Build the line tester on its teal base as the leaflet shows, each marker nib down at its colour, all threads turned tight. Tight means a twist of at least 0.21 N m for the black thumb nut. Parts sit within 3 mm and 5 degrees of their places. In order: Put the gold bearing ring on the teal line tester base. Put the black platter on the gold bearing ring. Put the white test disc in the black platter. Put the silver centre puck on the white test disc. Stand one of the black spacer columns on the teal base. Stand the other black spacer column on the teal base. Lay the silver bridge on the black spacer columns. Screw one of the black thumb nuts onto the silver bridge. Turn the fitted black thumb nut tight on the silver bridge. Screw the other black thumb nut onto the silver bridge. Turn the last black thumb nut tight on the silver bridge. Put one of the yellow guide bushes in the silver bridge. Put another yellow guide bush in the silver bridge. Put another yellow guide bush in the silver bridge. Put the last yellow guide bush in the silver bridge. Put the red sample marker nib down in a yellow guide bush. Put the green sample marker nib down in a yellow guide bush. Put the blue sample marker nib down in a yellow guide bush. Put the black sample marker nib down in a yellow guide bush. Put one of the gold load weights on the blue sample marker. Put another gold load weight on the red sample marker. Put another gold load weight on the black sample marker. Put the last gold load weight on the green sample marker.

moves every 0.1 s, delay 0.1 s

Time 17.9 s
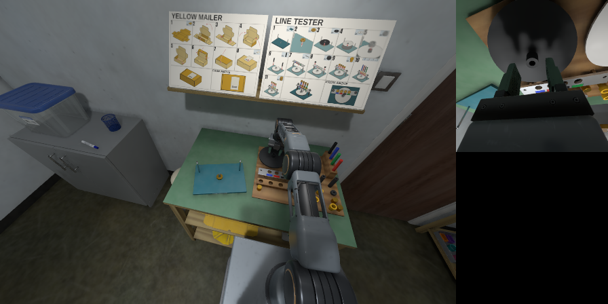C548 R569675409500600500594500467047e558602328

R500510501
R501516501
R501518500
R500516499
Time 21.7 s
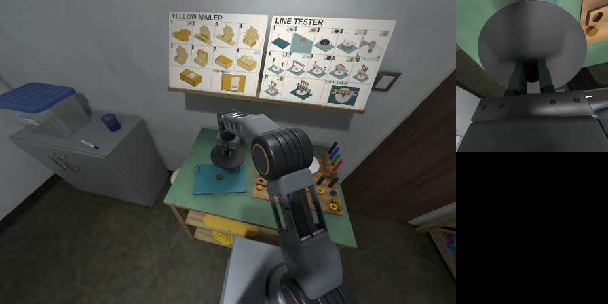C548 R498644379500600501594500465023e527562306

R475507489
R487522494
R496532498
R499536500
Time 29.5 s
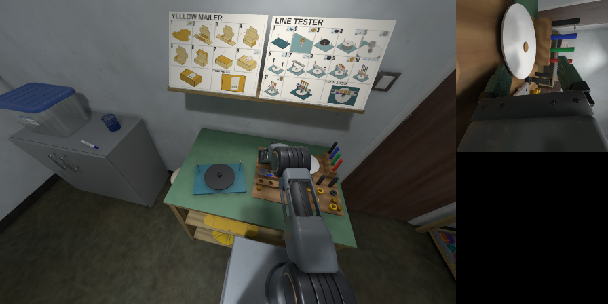C548 R594675395593532519532405507084e547596328

R508506502
R509504502
R510501502
R511500502
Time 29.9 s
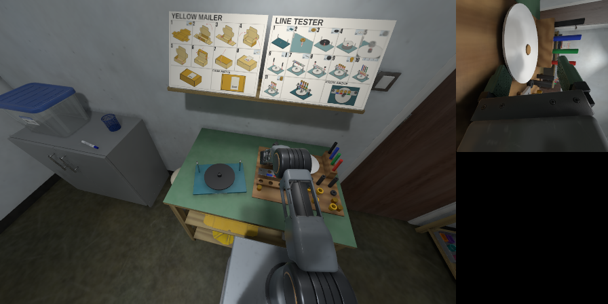C548 R598677396593532519532405507084e549599328

R509500502
R507500501
R504500501
hold
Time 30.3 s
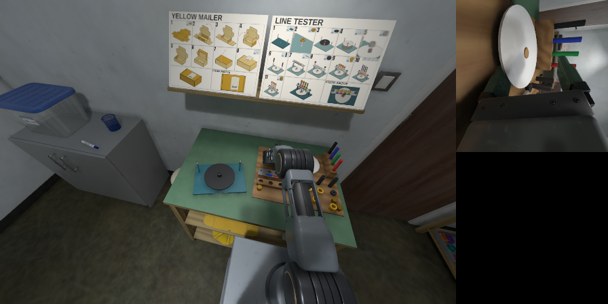C548 R601677396593532520532405507084e551600328

hold
R500500500500500500460
R500500500500500500460
R500500500500500500460
hold
R500500500500500500460
R500500500500500500460
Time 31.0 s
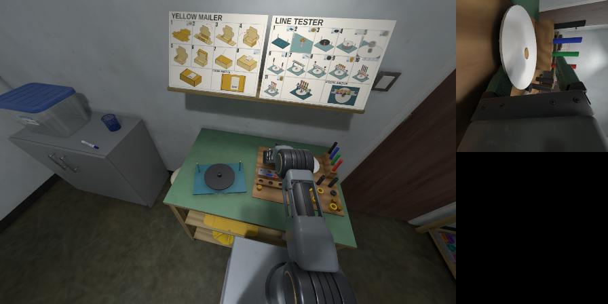C548 R601677396593533520532405507073e552600328

R500500500500500500460
R500500500500500500460
R500499499500500500460
R500499499500500500463
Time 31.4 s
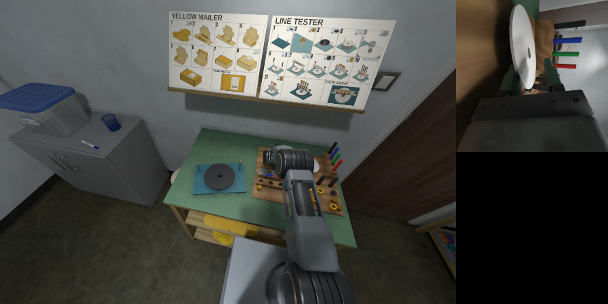C548 R601677396593533520532405507037e551600328

R500500500
hold
hold
hold
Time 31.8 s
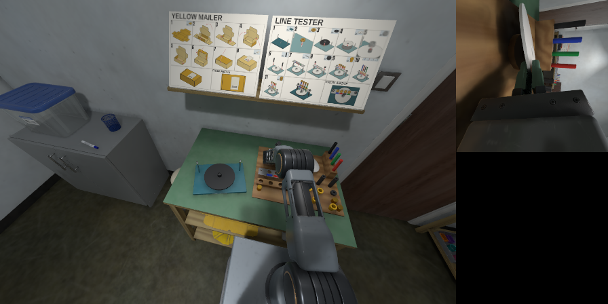C548 R601677396593533520532405507004e551600328

hold
hold
R500494500
R500489500
R497481499
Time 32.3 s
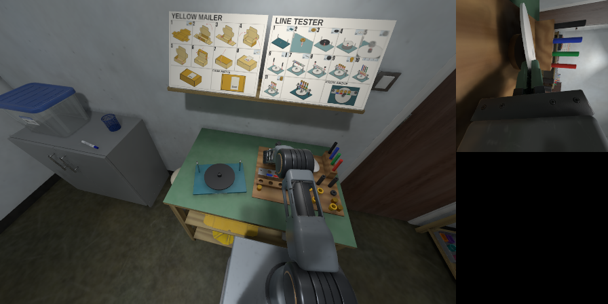C548 R601677396592533519532406507004e551599328

R492476498
R479476495501498499500
R465482492501497498500
R454488489501497497500
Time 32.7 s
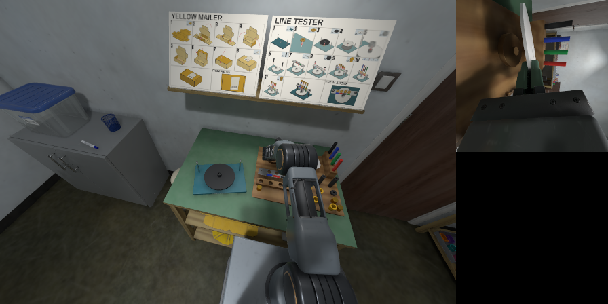C548 R597668395592533521532405507004e549591326

R448491488501496497500
R446492487501496497500
R446492487501496498500
R447493488501496498500
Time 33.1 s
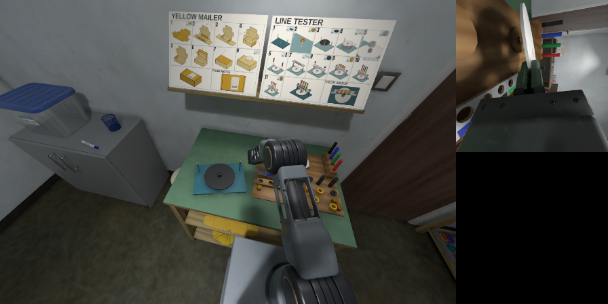C548 R576664390592529526528404507004e537584323

R446493487501496497500
R445492487501497497500
R446492487501497497500
R446492488501496497500
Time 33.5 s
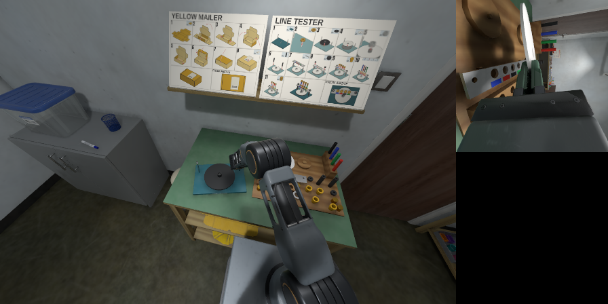C548 R553661385591525532524403507004e524582319

R446493488501496497500
R446493488501496497500
R446493487502496497500
R446492487502497497500
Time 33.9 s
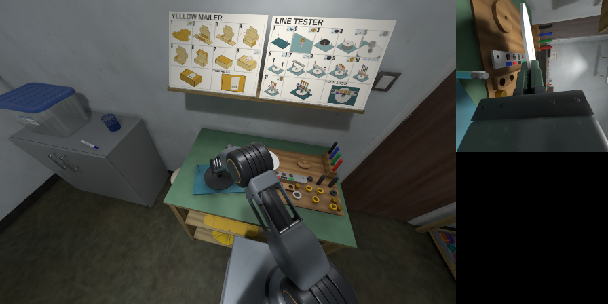C548 R531658380590521537520402507004e512582314

R447492488501497496500
R447493488501496496500
R447493487501496497500
R446492487501496497500
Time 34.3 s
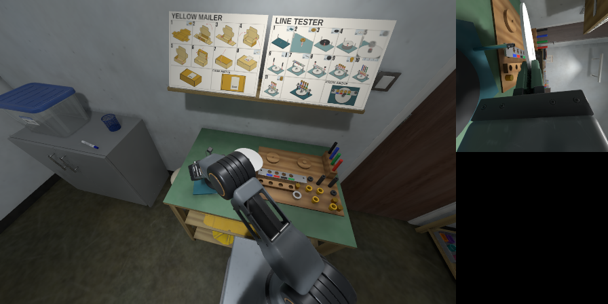C548 R508654374589516542515401506004e500586308

R446492488501497496500
R449494488502497496500
R453498489502497497500
R465508492501497498500
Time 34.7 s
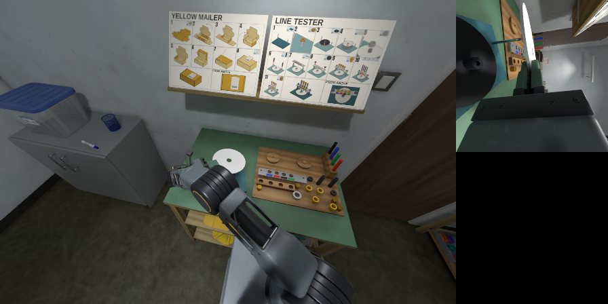C548 R485651369588511547510401505004e490593302

R477519495500498498500
R490530498
R497536500
R501537500
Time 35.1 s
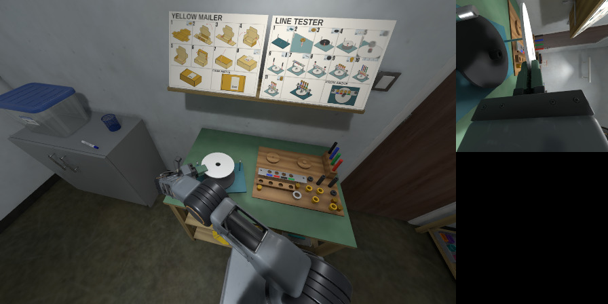C548 R474658366587509549508400505004e485606299

R501535500
R501527500
R501517500
R501507500
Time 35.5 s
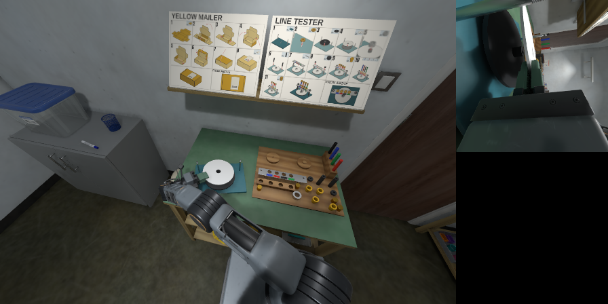C548 R474673366587509549507400505004e485620299

hold
hold
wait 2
R501501501
R501502502
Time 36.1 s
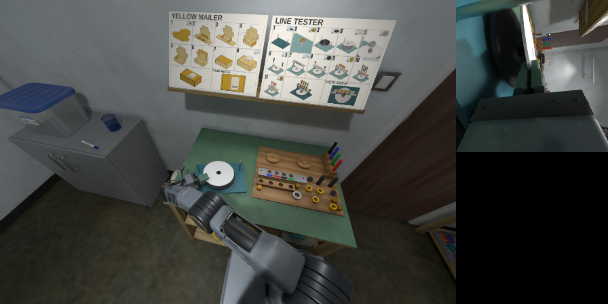C548 R474675366587509549508400505004e485621299

R502504502
R502505501
R501505500
R500504500
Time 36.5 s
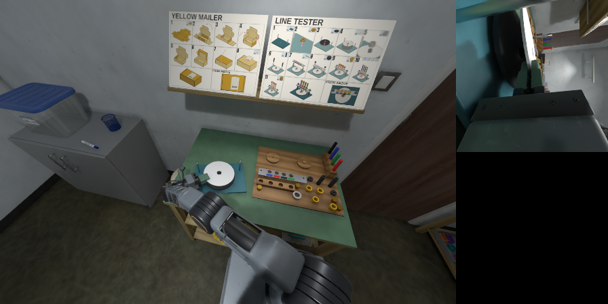C548 R475676367587509549508400505004e486623300

R500503500500500501500
R500502500499500502500
R500501500499500503500
R501500500498500503500
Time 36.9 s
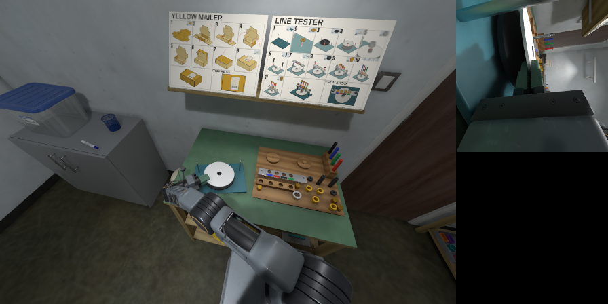C548 R475678367587511549509401505004e486624300

R501499500498500503500
R500499500499500502500
R500500500
R500500500500500500500
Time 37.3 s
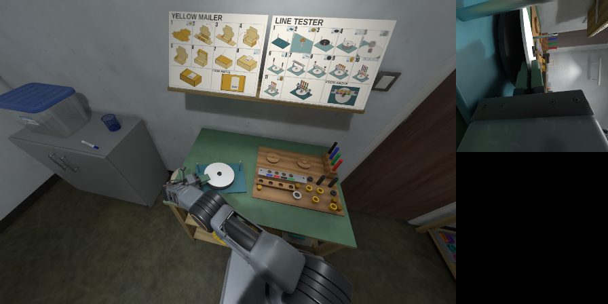C548 R475678367586515549513401508004e486621300

hold
hold
R500500500500500500523
hold
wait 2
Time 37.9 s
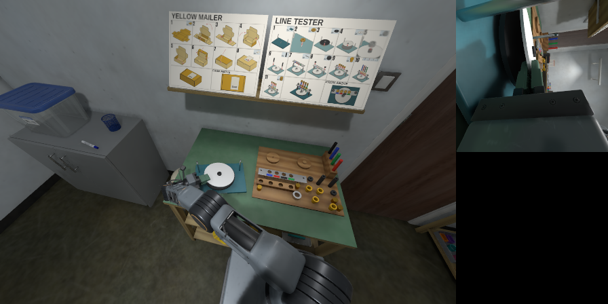C548 R475678367586516549514401508004e486621300

hold
hold
hold
hold
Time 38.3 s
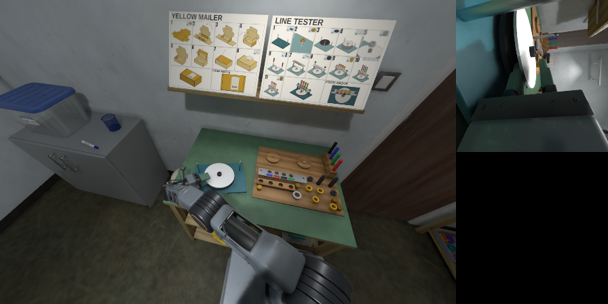C548 R475678367586516549514401508027e486621300

hold
R500499500
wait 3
R498500499
R496500497
R492500495
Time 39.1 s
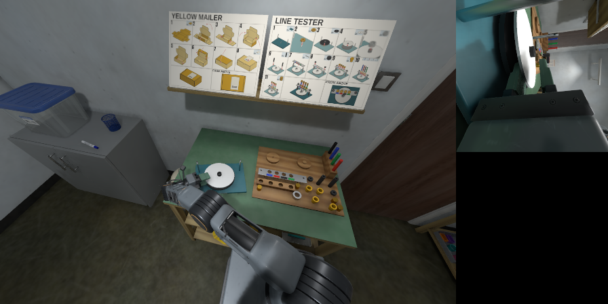C548 R474678367586516549514401508027e486621300

R489499493
R488497493
R489493494500500501500
R498486495499500502500
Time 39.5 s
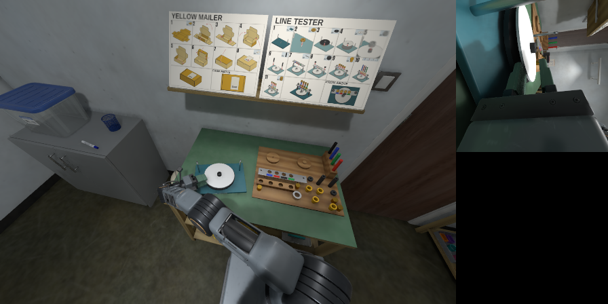C548 R470677365586516549514401508027e484624298

R510482496498500504500
R527486496495500508500
R541494494493500512500
R550499493492501515500
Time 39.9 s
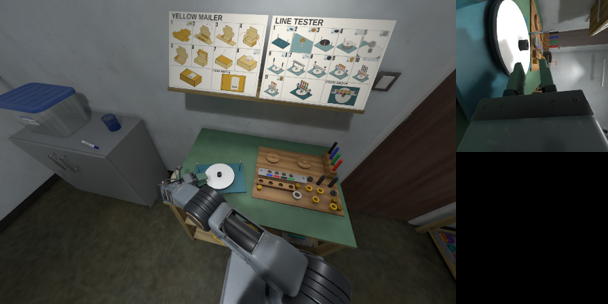C548 R474672363585523548520403511027e485608299

R553502493492501515529
R553503493492501516500
R554504492491501516500
R553504492491501516500
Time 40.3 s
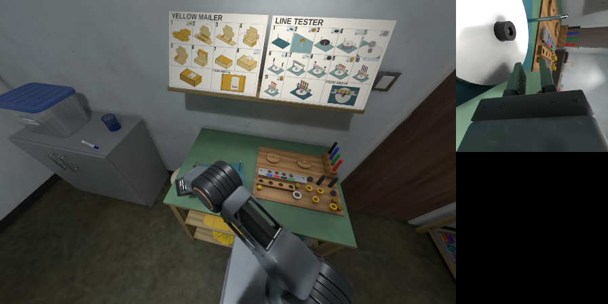C548 R495672360577546544540411522027e495583301

R553503492491500515500
R553503493491500515500
R553503492491501516500
R552503492491501516500
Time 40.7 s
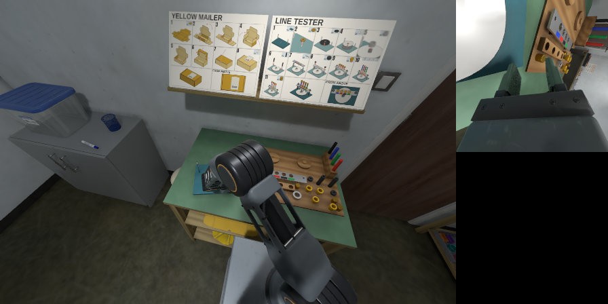C548 R518674357564567537559426533051e511568303

R551502493491500515500
R552502493491500515500
R552502493492501516500
R552502492492501516500
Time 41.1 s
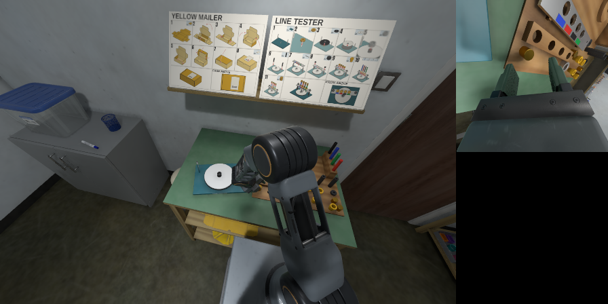C548 R540675354547584527573446541056e529558303

R550502492491500515500
R548501493491500514500
R545501493492500514500
R544501493492500514500
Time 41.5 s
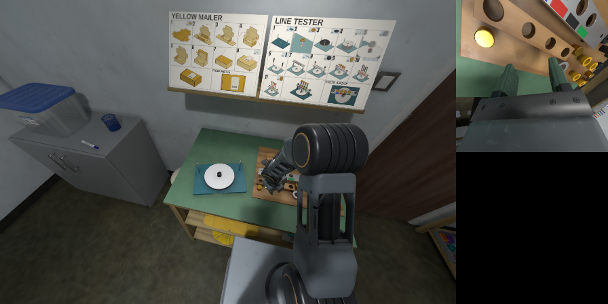C548 R561676350527595515584469545056e547554302

R544501494492500513500
R541503494493500513500
R536507495494500512500
R527511496496499509500
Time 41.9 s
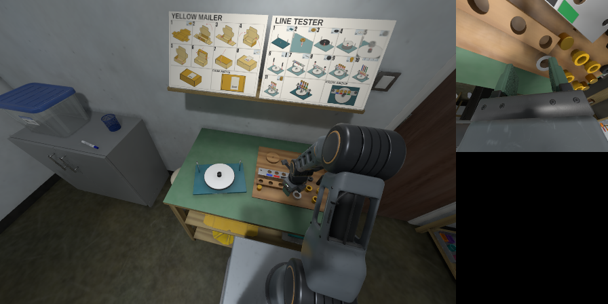C548 R580676347508600505588491547056e562556301

R515512498497499504500
R505510499
R500505499500500500500
hold
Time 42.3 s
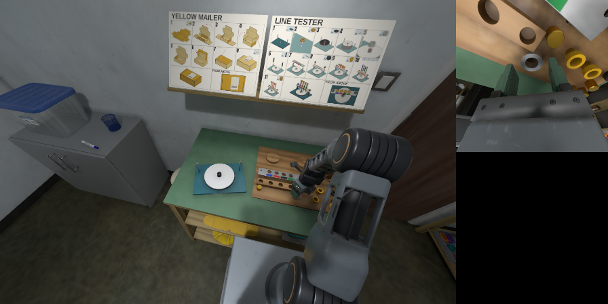C548 R588681346500600500588500548056e569560304

hold
R500500500
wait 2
R500505500
R500510500
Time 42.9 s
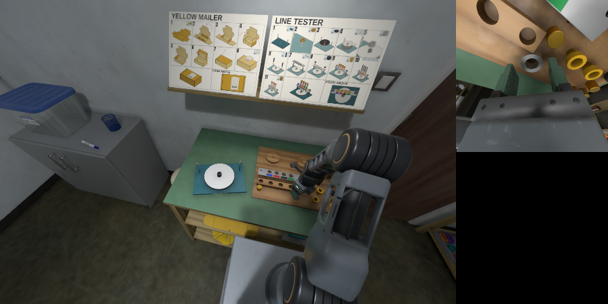C548 R588681346500600500588500547056e569560304

R500514500
R500516500
R500514500
R500510500
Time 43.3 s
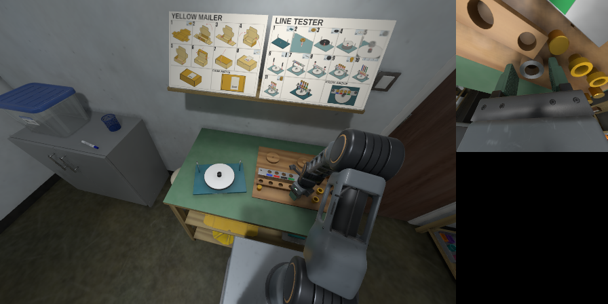C548 R588687346500600500588500547056e571564307

R500505500
hold
hold
R500500500500500500474
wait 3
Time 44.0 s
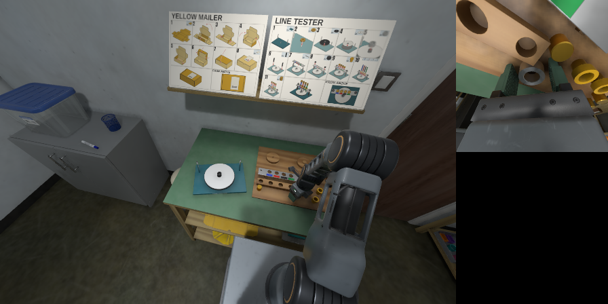C548 R588689346500600500588500547056e571566308

hold
hold
hold
hold
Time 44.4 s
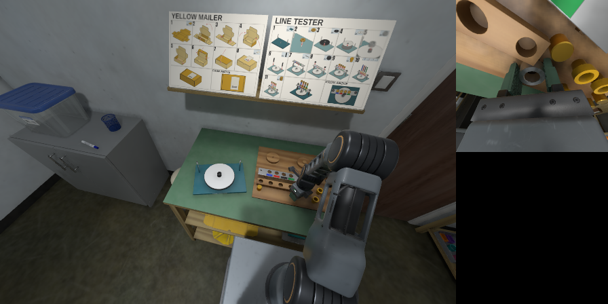C548 R588689346500600500588500547040e571566308

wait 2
R499493500
R497486500
R487480503
R475479507
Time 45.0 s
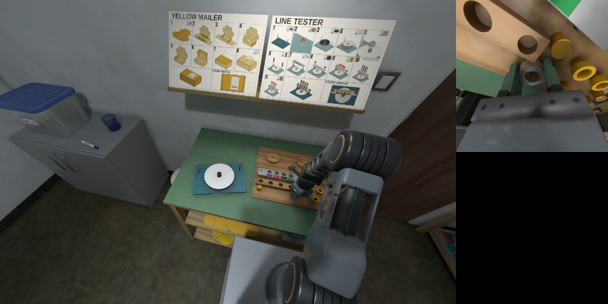C548 R587687346500600500588500547040e570564307

R462485511
R453493514499501500500
R448496515
R446497515500501500500
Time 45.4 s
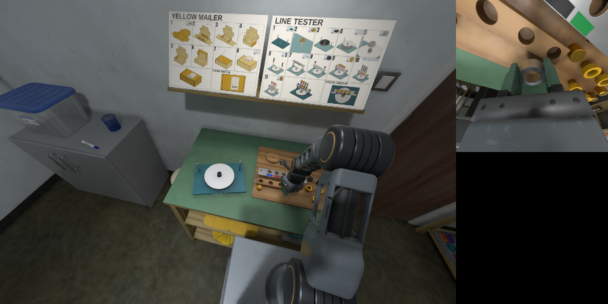C548 R572681350500600500588500547040e561560306

R447497515
R447497516
R447497516500501501500
R446497515
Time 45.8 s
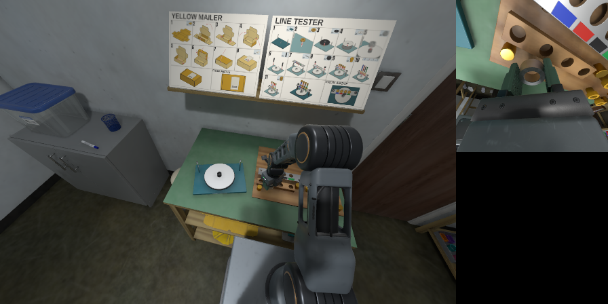C548 R550679357501600500589499546040e548560308

R447497515
R447497515500501500500
R447497515
R447497515
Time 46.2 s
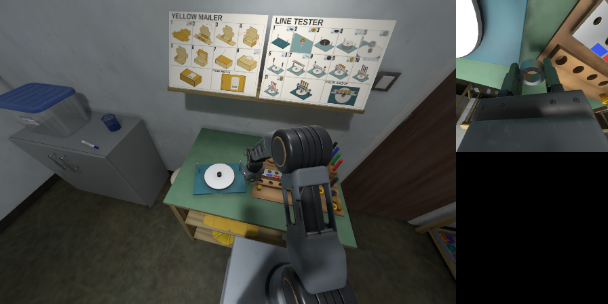C548 R527678363501600500589500545040e537563310

R447497515
R447497515500501501500
R449497515
R453497514
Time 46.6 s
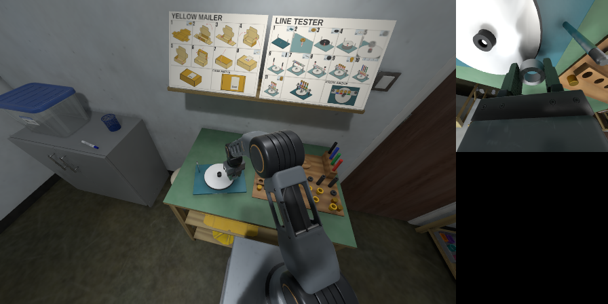C548 R505677370500600500590500544040e525569312

R464498510
R477499506
R490499503
hold
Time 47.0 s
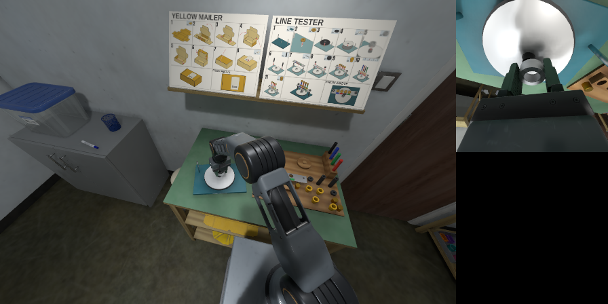C548 R489676374500600500590500544040e518575313

R500499501
hold
hold
hold
R500502500
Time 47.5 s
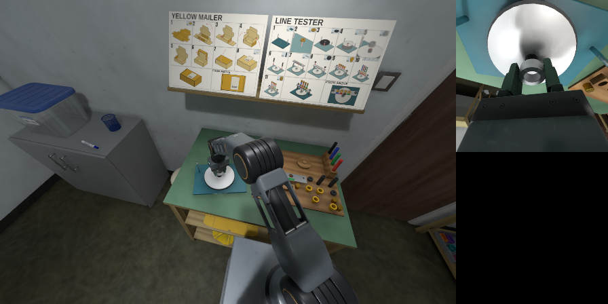C548 R488676375500600500590500544040e518576313

R500505500
R500507500
R500507500
R500506500
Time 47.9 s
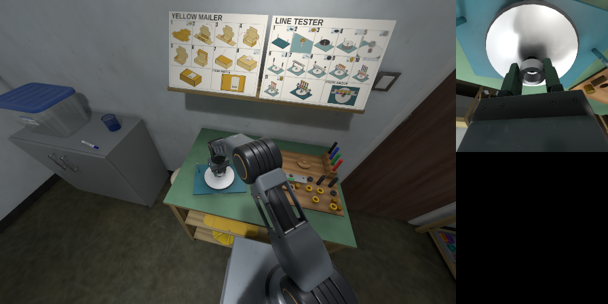C548 R488678375500600500590500544040e517577314

R500504500
hold
R501500500500501500500
hold
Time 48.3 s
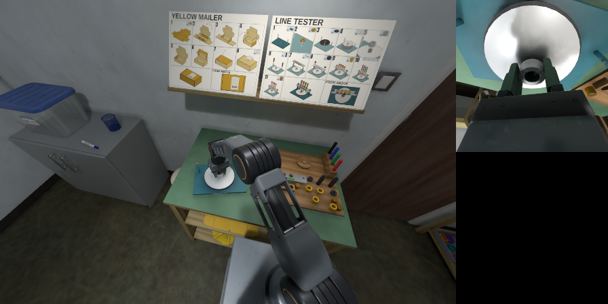C548 R488679375500600500590500544040e517578314

hold
R500502500
R500505500
R500507501
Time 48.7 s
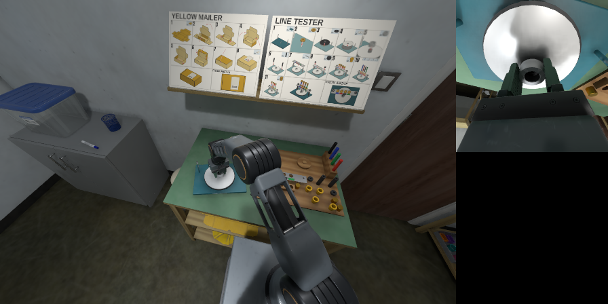C548 R488680375500600500590500543040e517578314

R500507502
R500505502
R500503502
R500501502501500500500
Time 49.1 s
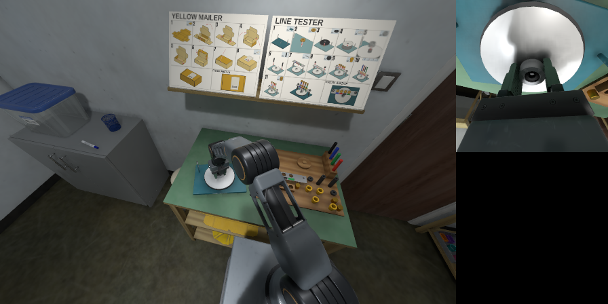C548 R488682375500600499590500543040e517580315

hold
hold
R500500502500500500513
hold
hold
